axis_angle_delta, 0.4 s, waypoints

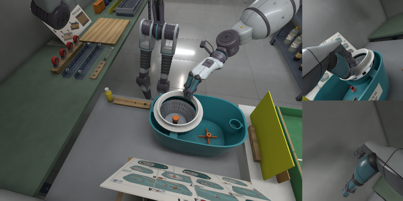R 727 -32 779, 68 60 -43, 70 -71 11, 119, tips 21 -14 152, 30 130 154, 6 130 155. L 491 356 227, 38 -14 -92, -86 31 -40, 0, tips 21 -47 153, 33 -66 155, 8 -67 155. Camera 973 385 749, -57 -26 -78, -38 92 -2

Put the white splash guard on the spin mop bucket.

right position: 0.0 0.0 0.0; thumb: 0.0 0.0 0.0
left position: -0.1 0.0 -0.5; rotation: -0.39 -0.92 0.01 2.2; thumb: 0.3 -2.4 -1.0; index: -0.3 1.4 -0.6; middle: -0.1 1.3 -0.7
